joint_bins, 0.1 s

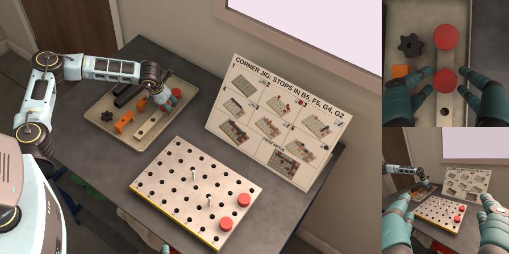R joints 21 36 7 126 -77 72 -117, 439 -128 321, 31 94 -15, 95 -32 -2, 112, tips 19 -66 131, 19 66 131, -19 66 131, -19 -66 131. L joints 86 91 -96 99 -105 71 -32, 439 539 44, 19 20 -96, 72 -69 0, 43, tips 19 29 131, 19 -30 131, -19 -30 131, -19 30 131. Torso joints 680. Base. Camera 382 -401 1192, 10 58 -81, 99 -16 0

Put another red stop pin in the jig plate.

128 128 128 128 128 128 128 255 128 128 128 128 128 128 128 128 128 128 128 128 128 128 128 128 128 127 128 76 128 128 128 128 128 128 128 128 128 128 128 128 128 128 128 128
